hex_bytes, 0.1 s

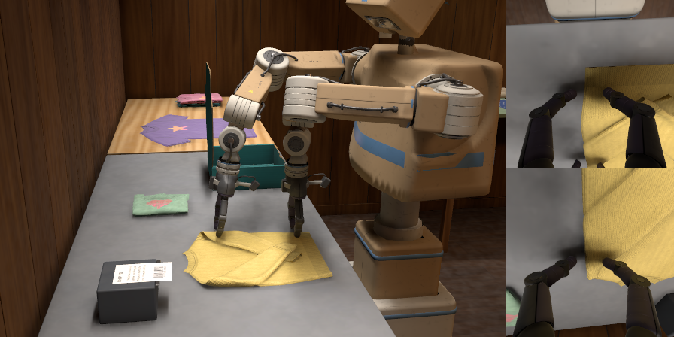R -86 603 1325, -16 98 -13, 15 -11 -98, 39, tips 0 -28 146, 0 27 146. L 113 607 1340, 0 100 0, 14 0 -99, 40, tips 0 29 146, 0 -28 147. Base. Camera 628, 0 32 95, 100 0 0

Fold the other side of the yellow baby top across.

800800800800800800B04800800800800800800800800800800800800AF3800800800800800800800800800
